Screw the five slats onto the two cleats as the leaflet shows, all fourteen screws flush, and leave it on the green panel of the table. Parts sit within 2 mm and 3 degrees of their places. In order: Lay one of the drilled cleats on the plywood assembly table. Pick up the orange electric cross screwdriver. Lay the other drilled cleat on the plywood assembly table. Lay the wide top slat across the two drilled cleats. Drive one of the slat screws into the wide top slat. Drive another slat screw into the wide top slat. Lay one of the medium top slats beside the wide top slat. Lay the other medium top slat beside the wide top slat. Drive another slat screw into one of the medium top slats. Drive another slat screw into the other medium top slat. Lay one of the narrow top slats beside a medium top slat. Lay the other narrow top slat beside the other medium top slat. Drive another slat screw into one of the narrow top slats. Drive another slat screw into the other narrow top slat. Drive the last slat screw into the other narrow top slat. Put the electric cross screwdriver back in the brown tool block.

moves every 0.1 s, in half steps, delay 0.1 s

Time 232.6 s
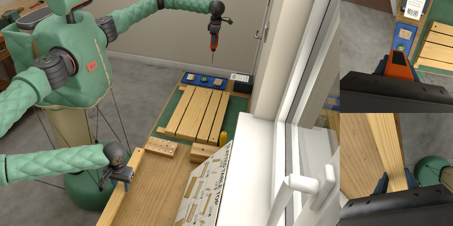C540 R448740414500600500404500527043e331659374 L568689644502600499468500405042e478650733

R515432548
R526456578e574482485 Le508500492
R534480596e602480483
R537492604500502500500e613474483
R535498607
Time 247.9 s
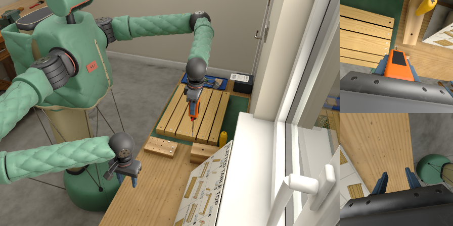C540 R457724407500600500405500531048e336656373 L529694484501600500468500405042e537639610

L600496523e501508508
L589496522e502512504
L566504516e501512497
L540514511
L519516504
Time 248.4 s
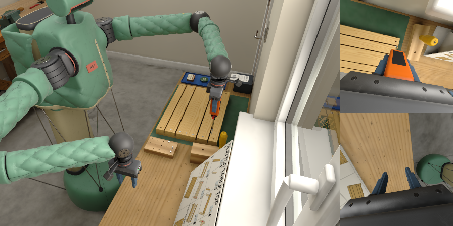C540 R457724407500600500405500531048e336656373 L551696489501600500468500405042e538641616

L506506504
hold
hold
hold
L499498503
L498508501
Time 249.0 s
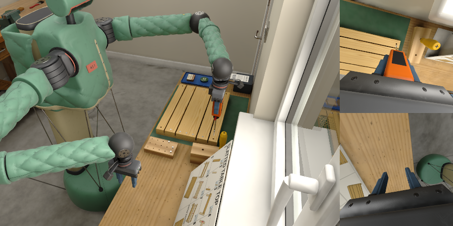C540 R457724407500600500405500531048e336656373 L553698489502600499468500405042e538642616

L498520501
L499524503
L499522503
L499518503
L496516502
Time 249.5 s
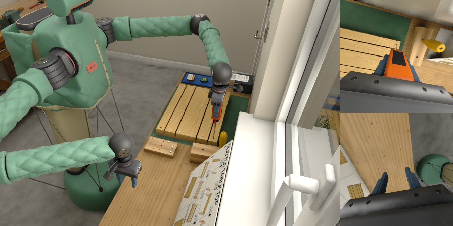C540 R457724407500600500405500531048e336656373 L553703489502600500468500405042e538645616

L497516503
L499514503
L499510503
L498506501
hold
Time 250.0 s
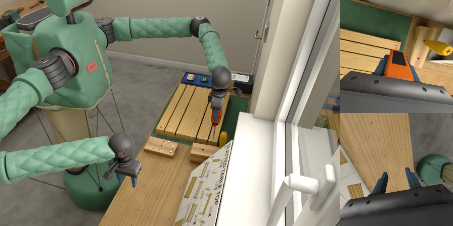C540 R457724407500600500405500531048e336656373 L553708489502600500468500405042e538648616

hold
hold
L499502503
L499508503
L499512503
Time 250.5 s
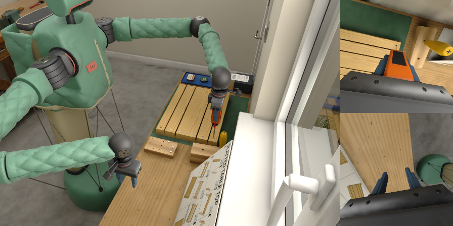C540 R457724407500600500405500531048e336656373 L553709489502600500468500405042e538648615

L497516503
L499518503
L499518503
L499520503
hold
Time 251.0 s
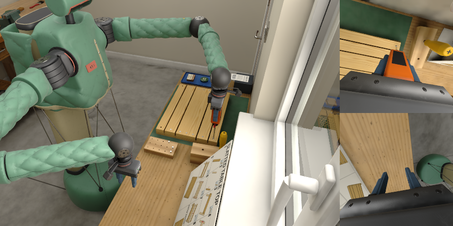C540 R457724407500600500405500531048e336656373 L553709489502600500468500405042e538649615

hold
hold
hold
hold
L497518503
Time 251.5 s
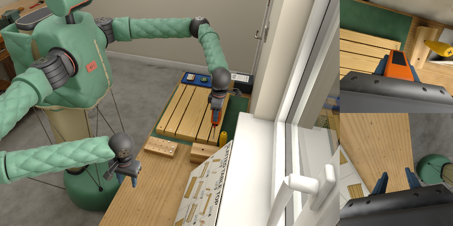C540 R457724407500600500405500531048e336656373 L553709489502600500469500405042e538649615

hold
L499518503
L499518503
hold
hold
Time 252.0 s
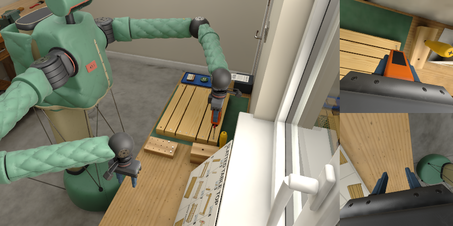C540 R457724407500600500405500531048e336656373 L553710489502600500469500405042e538650615

L497518503
hold
L497518503
L499518503
hold
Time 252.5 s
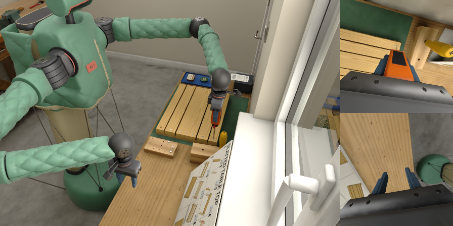C540 R457724407500600500405500531048e336656373 L553710489502600500469500405042e538650615

L499518503
hold
L497518503
L497518503
hold
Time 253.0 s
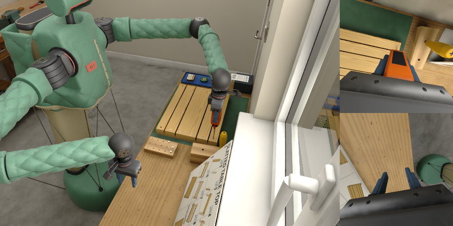C540 R457724407500600500405500531048e336656373 L553711489502600500469500405042e538650615

L499518503
L499518503
L499520503
hold
hold
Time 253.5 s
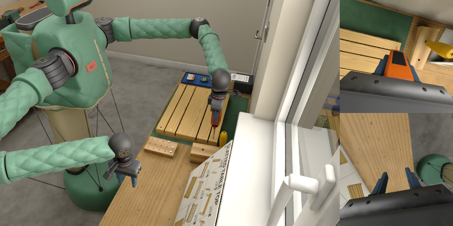C540 R457724407500600500405500531048e336656373 L553711489502600500469500405042e538650615

hold
L497502503
L497486503
L497470503
L495454502
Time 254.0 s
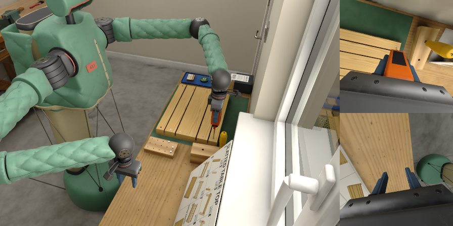C540 R457724407500600500405500531048e336656373 L553711489501600500469500405042e538650615

L483448501
L468454501e499482487
L440470498e499488487
L417484495e499494483
L401496494e499502478
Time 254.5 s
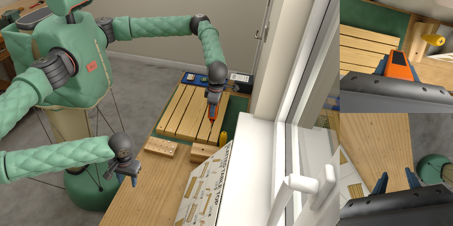C540 R457724407500600500405500531048e336655373 L546701488502600499468500405042e538645616

L394496493e499500478
L392496493e499500472
L390496494e498502466
L392494493e498500466
L396496494e497504460
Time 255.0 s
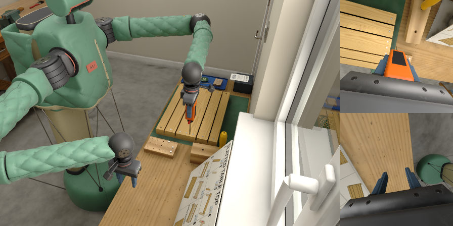C540 R457724407500600500405500531048e336656373 L520701486502600499468500405042e538643612

L405502494e497508460
L422508497e497510464
L452518500e498512477
Re512496497 L474524501
L492516501
